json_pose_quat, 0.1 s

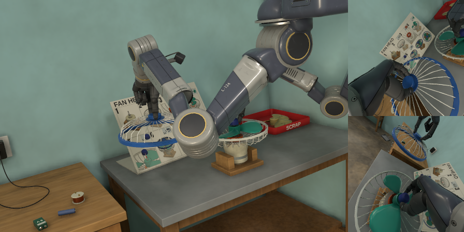R 442 110 176, 1 1 -100, 28 96 1, 14, tips 14 27 124, 15 67 125, 7 45 63, -10 42 56, -22 42 51. L 442 411 270, 0 0 -100, -94 34 0, 33, tips 16 -22 124, 24 -71 126, 6 -71 125, -10 -43 56, -22 -42 51. Base. Camera -560 848 541, 86 -43 -25, -47 -87 -12
{"right": {"position": [0.442, 0.110, 0.176], "rotation": [0.005, 0.141, 0.990, 0.006], "gripper": 0.014, "thumb": [0.014, 0.027, 0.124], "index": [0.015, 0.067, 0.125], "middle": [0.007, 0.045, 0.063], "ring": [-0.010, 0.042, 0.056], "little": [-0.022, 0.042, 0.051]}, "left": {"position": [0.442, 0.411, 0.270], "rotation": [0.001, -0.575, 0.818, 0.000], "gripper": 0.033, "thumb": [0.016, -0.022, 0.124], "index": [0.024, -0.071, 0.126], "middle": [0.006, -0.071, 0.125], "ring": [-0.010, -0.043, 0.056], "little": [-0.022, -0.042, 0.051]}, "base": [0.000, 0.000, 0.000]}

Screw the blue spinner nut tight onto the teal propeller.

{"right": {"rotation": [0.005, 0.372, 0.928, 0.009], "gripper": 0.000, "thumb": [0.017, 0.045, 0.118], "index": [0.018, 0.048, 0.119], "middle": [0.007, 0.044, 0.063], "ring": [-0.011, 0.042, 0.056]}, "left": {"position": [0.443, 0.411, 0.271], "gripper": 0.019, "thumb": [0.019, -0.060, 0.109], "index": [0.021, -0.050, 0.119], "middle": [0.007, -0.052, 0.117], "little": [-0.021, -0.042, 0.051]}}
